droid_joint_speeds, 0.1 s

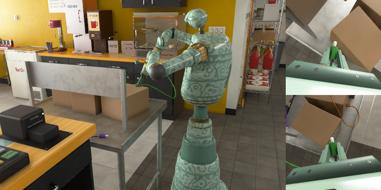R joints 107 36 -101 129 93 -86 -78, 417 -79 328, 47 18 -86, 36 -93 0, 23. L joints 72 54 -76 135 93 -120 -50, 409 225 268, 47 11 -88, 24 -97 1, 23. Torso joints 492. Base. Camera -60 1788 750, 26 -91 -33, -96 -27 -2

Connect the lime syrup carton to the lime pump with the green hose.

[-0.51, 0.17, -0.13, -0.09, -0.73, 0.34, -0.90, 0.99, 0.00, -0.05, -0.01, -0.06, -0.02, 0.00, -0.01, 1.00, 0.000, 0.000, 0.000, 0.00]
